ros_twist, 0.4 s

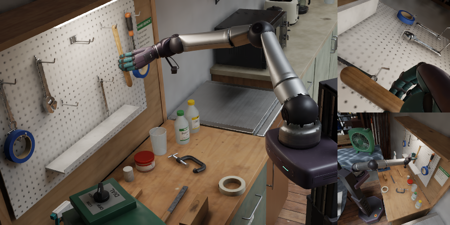R 532 -583 528, 70 -67 -24, 69 73 -4, 24, tips 14 27 124, 20 65 125, 5 65 125, -12 64 121, -28 63 109. Camera 785 1158 1213, -21 -86 -47, -96 28 -9

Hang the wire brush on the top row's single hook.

twist: {linear: {x: 0.045, y: -0.047, z: -0.006}, angular: {x: -0.15, y: -0.16, z: 0.01}}
gripper: {position: 0.009}
thumb: {thumb_x: 0.000, thumb_y: 0.000, thumb_z: 0.000}
index: {index_x: 0.000, index_y: 0.000, index_z: 0.000}
middle: {middle_x: 0.000, middle_y: 0.000, middle_z: 0.000}
ring: {ring_x: 0.000, ring_y: 0.000, ring_z: 0.000}
little: {little_x: 0.000, little_y: 0.000, little_z: 0.000}
